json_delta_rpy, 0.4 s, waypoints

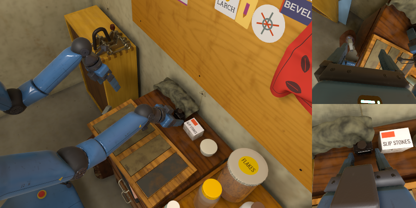R 767 -82 36, 73 0 -68, 0 -100 0, 64. L 585 174 127, 30 -14 -94, 29 -93 23, 94. Camera 324 -535 946, 36 49 -79, 82 -57 2

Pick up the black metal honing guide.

{"right": {"position": {"x": 8.2, "y": 0.1, "z": -6.9}, "rotation": {"roll": 0.0, "pitch": 0.0, "yaw": 0.5}, "grip": 0.27}, "left": {"position": {"x": -0.5, "y": -0.1, "z": 0.1}}}
